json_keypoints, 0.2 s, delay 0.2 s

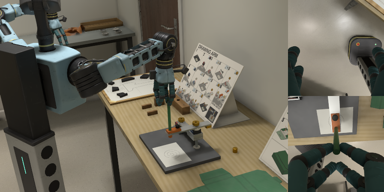R 167 -499 247, -7 4 -100, -56 -83 0, 7, tips 18 -11 131, 19 12 131, -19 6 130, -19 -6 130. L 406 427 290, 0 0 -100, 0 -100 0, 112, tips 19 66 131, 19 -66 131, -19 -66 131, -19 66 131. Base. Camera -816 -1293 830, 68 61 -40, 64 -76 -8
{"right": {"points": [174.4, -504.1, 366.5, 174.0, -488.4, 246.8, 159.1, -510.5, 246.9], "thumb": [18.2, -10.5, 130.6], "index": [18.6, 12.3, 131.0], "middle": [-18.6, 6.3, 130.4], "ring": [-18.6, -5.9, 130.4]}, "left": {"points": [405.7, 426.9, 409.9, 405.6, 360.9, 290.0, 405.4, 492.6, 289.8], "thumb": [18.6, 66.1, 131.0], "index": [18.6, -66.1, 131.0], "middle": [-18.6, -66.1, 131.0], "ring": [-18.6, 66.2, 131.0]}, "base": [0.0, 0.0, 0.000]}

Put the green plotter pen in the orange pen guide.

{"right": {"points": [174.0, -503.7, 317.9, 171.7, -490.7, 198.2, 160.6, -507.3, 198.3], "thumb": [18.3, -5.6, 128.8], "index": [18.6, 4.9, 128.2], "middle": [-18.6, -0.9, 127.1], "ring": [-18.6, 1.3, 127.2]}, "left": {"points": [405.7, 427.0, 409.9, 405.6, 360.8, 290.1, 405.4, 492.5, 289.7]}, "base": [-0.1, -0.1, 0.000]}
